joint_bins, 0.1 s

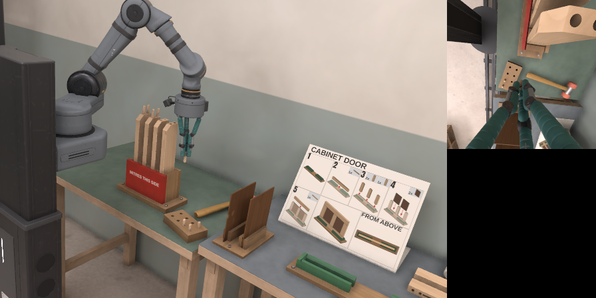R joints -34 87 25 112 -14 50 -27, 393 -186 972, 0 -1 -100, 63 78 -1, 8. Torso joints 789. Base. Camera -655 -1073 1503, 77 54 -34, 60 -79 12

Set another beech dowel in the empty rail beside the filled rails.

127 122 117 126 124 144 126 1 128 128 128 128
